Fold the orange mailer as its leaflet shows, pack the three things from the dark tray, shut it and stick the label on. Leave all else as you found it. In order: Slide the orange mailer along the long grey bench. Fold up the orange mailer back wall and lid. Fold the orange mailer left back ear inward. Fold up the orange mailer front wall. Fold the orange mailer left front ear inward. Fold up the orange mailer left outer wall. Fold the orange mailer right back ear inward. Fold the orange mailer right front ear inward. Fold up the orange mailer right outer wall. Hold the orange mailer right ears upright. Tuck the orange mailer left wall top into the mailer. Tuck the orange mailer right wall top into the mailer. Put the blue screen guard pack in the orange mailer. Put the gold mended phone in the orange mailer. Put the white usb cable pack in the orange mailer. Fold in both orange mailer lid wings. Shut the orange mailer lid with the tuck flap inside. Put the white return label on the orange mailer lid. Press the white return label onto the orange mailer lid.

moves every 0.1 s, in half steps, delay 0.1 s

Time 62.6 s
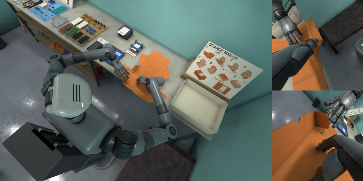C564 R536739378504600508418499557096t517487622i528599626m506607625r482607621e564685275 L476732407497600499415498552028t559397574i533357596m506347601r478355597e381681380

Ri500498500 L440534543488496471500
Ri500498500 L440534501491494479500e447502467
L439534469492492485500
L432538454492490485500
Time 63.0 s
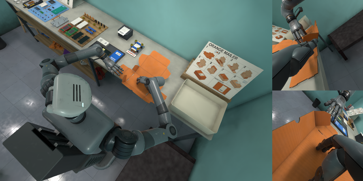C564 R536739378504600508418499557096t517487622i528599625m506607625r482607621e564685275 L465738410514599493414516548028t559397574i533357596m506347601r478355597e374682375

Ri500497501 L428544452489490483500
L432550454487492482500
Ri500496501 L453562465488494480500
Ri500496501 L486582483488496475500
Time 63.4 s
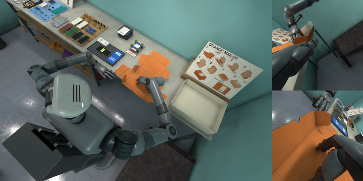C564 R536739378504600508418499558096t517487622i528599625m506607625r482607621e564685275 L451747400528595487414531541028t559397574i533357596m506347601r478355597e360683362

L513576500489500478500
L528546511491500484500
L527504513495500493500
L515466506499500497500e499488511
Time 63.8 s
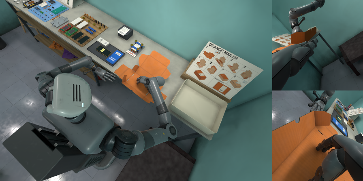C564 R536739378504600508418499557096t517487622i528598626m506607625r482607621e564685275 L454760400542588481420547537028t559397574i533357596m506347601r478355597e365695358

L507442499e480470507
L508436493500500500500
L518438487
L525444484
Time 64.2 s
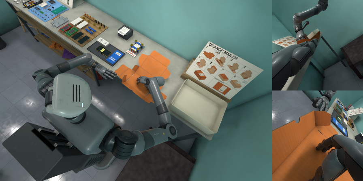C564 R536739378504600508418499557096t517487622i528598626m506607625r482607621e564685275 L456748399543588481420547537028t559397574i533357596m506347601r478355597e363691359

L529448480
L535452473
Ri500497500 L539456471501500503500
L542460468503500506500e498474517
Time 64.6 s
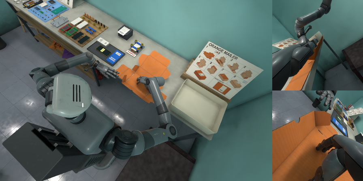C564 R536739378504600508418499557096t517487622i528598625m506607625r482607621e564685275 L464736393542589481419546537028t559397574i533357596m506347601r478355597e360686360

L549466465505500512500e502468526
Ri499494502 L551472461507500517500
L550478463510500519500
L547486464510500519500
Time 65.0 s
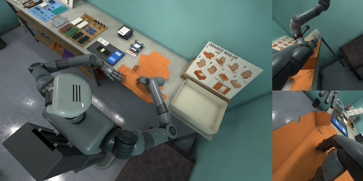C564 R536739378504600508418499557096t517487622i528598626m506607625r482607621e564685275 L474730386530594486415533540028t559397574i533357596m506347601r478355597e362679367

Ri500496501 L535492473508500515500
Ri500497500 L517496486
L504500497
Ri500498500 L499500502500500500500
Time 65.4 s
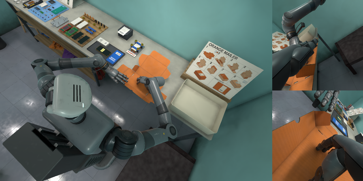C564 R536739378504600508418499557096t517487622i528598625m506607625r482607621e564685275 L478729382523597489412526541028t559397574i533357596m506347601r478355597e365678370

Ri500497501
Ri500496501
L487502511497500496500
Ri500497501 L462506532494500490500
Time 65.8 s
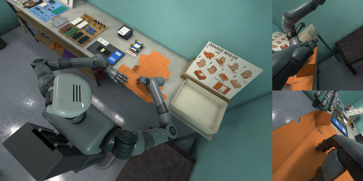C564 R536739378504600508418499557096t517487622i528599625m506607625r482607621e564685275 L477729383524596489413527541028t559397574i533357596m506347601r478355597e364678370

L441514545493500487500
L431526551495500488500
Ri500497500 L428534552e481504476
Ri500498500 L429534548501500503500e484492487
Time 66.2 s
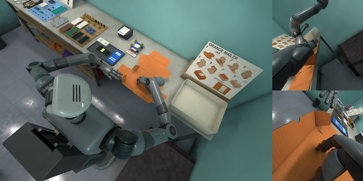C564 R536739378504600508418499557096t517487622i528598626m506607625r482607621e564685275 L466732392532594486415535540028t559397574i533357596m506347601r478355597e360679365

Ri500499500 L430530541503500511500e484482491
Ri500498500 L431524535506500515500e484472496
L459496521508502515500e491468504
Ri500497501 L504452502506508515500e501462519
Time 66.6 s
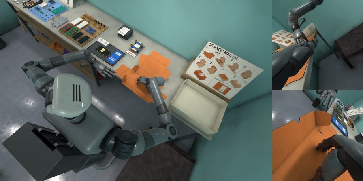C564 R536739378504600508418499557096t517487622i528599625m506607625r482607621e564685275 L451738400526596488413528541028t559397574i533357596m506347601r478355597e356675362

L537420491507512513500
Ri500497501 L546412486505514512500
L543416487504512509500
L537422491504512509500
